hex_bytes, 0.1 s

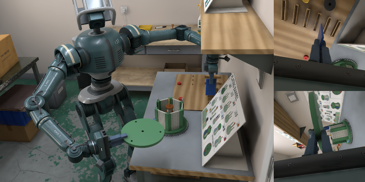R -113 720 858, 92 2 38, -2 100 0, 12. L 368 753 1347, 0 100 0, -10 0 -99, 3. Base. Camera 905, -4 50 86, 100 8 0

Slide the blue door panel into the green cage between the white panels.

800800800800800800FF273F86978C800803714FF6800800800
